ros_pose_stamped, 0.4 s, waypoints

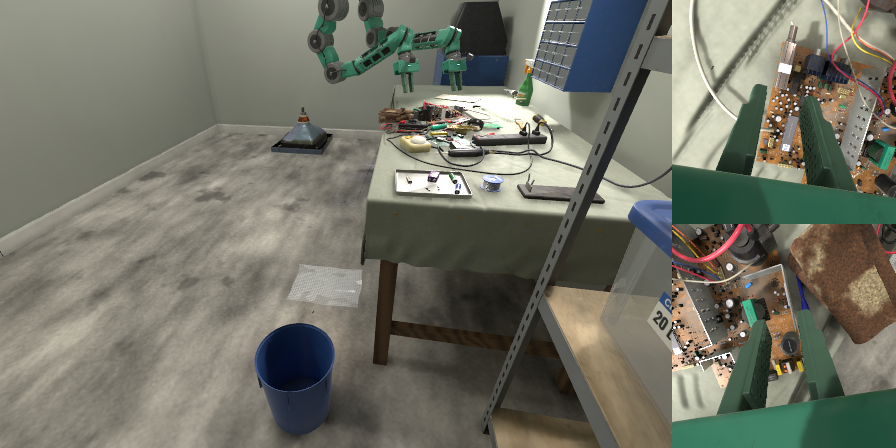R 419 -285 835, 28 -20 -94, -59 -81 0, 25. L 612 -127 832, 32 -22 -92, -55 -83 1, 31. Base. Camera 859 -1896 1118, -39 76 -52, 89 45 -1
right_pose: {position: {x: 0.4189, y: -0.2851, z: 0.8349}, orientation: {x: 0.935, y: -0.307, z: 0.166, w: 0.054}}
right_gripper: {position: 0.0253}
left_pose: {position: {x: 0.6118, y: -0.1274, z: 0.8324}, orientation: {x: 0.938, y: -0.283, z: 0.189, w: 0.061}}
left_gripper: {position: 0.0308}
base: {forward: 0.0000, left: 0.0000, turn_left: 0.000}

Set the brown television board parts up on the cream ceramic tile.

right_pose: {position: {x: 0.4291, y: -0.2922, z: 0.7549}, orientation: {x: 0.934, y: -0.312, z: 0.166, w: 0.055}}
left_pose: {position: {x: 0.6366, y: -0.1453, z: 0.7569}, orientation: {x: 0.937, y: -0.287, z: 0.189, w: 0.061}}
base: {forward: -0.0001, left: -0.0003, turn_left: 0.000}
